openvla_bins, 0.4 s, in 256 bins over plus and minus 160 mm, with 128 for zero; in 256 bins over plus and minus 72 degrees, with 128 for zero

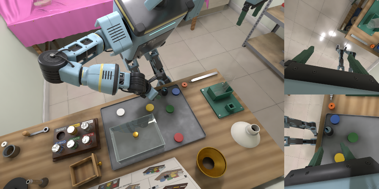R 66 -7 797, 43 20 88, 62 64 -45, 56. L 535 -389 769, 8 52 85, -83 50 -24, 110. Base. Camera 769, -8 -53 -85

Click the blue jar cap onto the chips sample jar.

185 107 144 127 122 118 129 128 128 128 128 128 128 255 128 128 128
